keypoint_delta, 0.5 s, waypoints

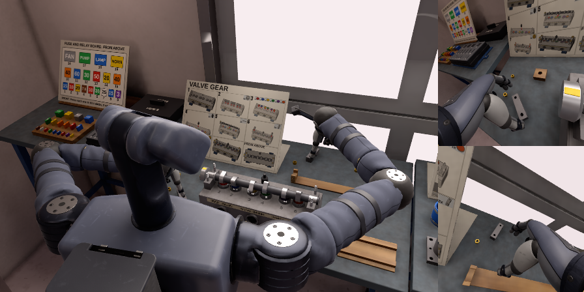R 285 761 1017, -15 98 10, 56 1 83, 84, tips 14 -3 124, 24 96 125, 6 96 125, -10 40 66, -22 39 59. L -204 804 919, 23 97 9, 33 0 -94, 84, tips 15 3 124, 23 -96 126, 6 -96 125, -10 -40 66, -21 -39 60. Base. Camera 874, -5 58 81, 100 8 0

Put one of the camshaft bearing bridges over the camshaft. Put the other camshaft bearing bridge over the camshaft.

R513546585489499518493497504t500500500i500500500m500500500r500500500l500500499 L500504500501499496498499505t500500500i500500500m500500500r500500500l501500500 B500500500
